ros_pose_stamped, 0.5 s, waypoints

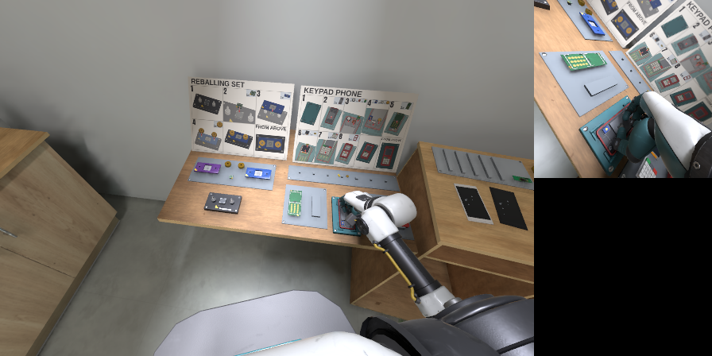R 383 -362 23, 0 -1 -100, 100 8 0, 5, tips 17 32 106, 18 62 108, 6 43 74, -10 40 66, -22 39 59. Base. Camera 64 -20 701, 61 -12 -78, -20 -98 0
pose: {position: {x: 0.3830, y: -0.3620, z: 0.0230}, orientation: {x: 0.677, y: 0.736, z: -0.002, w: 0.002}}
gripper: {position: 0.0053}
thumb: {thumb_x: 0.0173, thumb_y: 0.0322, thumb_z: 0.1064}
index: {index_x: 0.0181, index_y: 0.0619, index_z: 0.1081}
middle: {middle_x: 0.0058, middle_y: 0.0431, middle_z: 0.0740}
ring: {ring_x: -0.0095, ring_y: 0.0402, ring_z: 0.0658}
little: {little_x: -0.0216, little_y: 0.0391, little_z: 0.0591}
base: {forward: 0.0000, left: 0.0000, turn_left: 0.000}

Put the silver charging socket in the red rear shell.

pose: {position: {x: 0.3850, y: -0.3621, z: 0.0233}, orientation: {x: 0.341, y: 0.940, z: 0.000, w: 0.000}}
thumb: {thumb_x: 0.0173, thumb_y: 0.0320, thumb_z: 0.1065}
index: {index_x: 0.0181, index_y: 0.0620, index_z: 0.1080}
middle: {middle_x: 0.0057, middle_y: 0.0431, middle_z: 0.0738}
ring: {ring_x: -0.0096, ring_y: 0.0402, ring_z: 0.0659}
little: {little_x: -0.0215, little_y: 0.0391, little_z: 0.0591}
